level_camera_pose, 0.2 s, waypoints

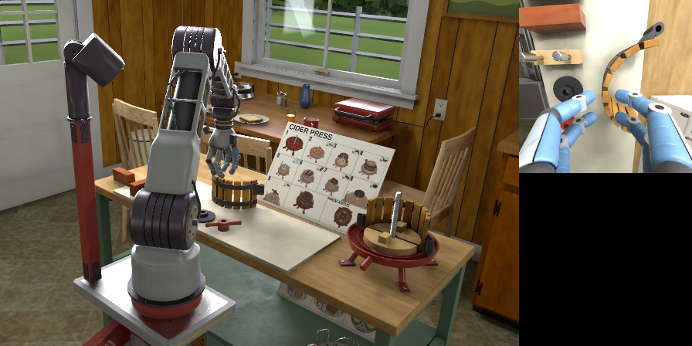R -94 619 1618, 0 100 0, 64 0 77, 28, tips 18 -22 147, 18 22 147, -18 22 146, -18 -22 147. Base. Camera 759, 2 36 93, 100 -4 0
R476655654500600500564500577028t500500500i500500500m500500500r500500500 B500500500

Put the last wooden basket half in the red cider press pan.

R476655655500600500564500577028i500501500
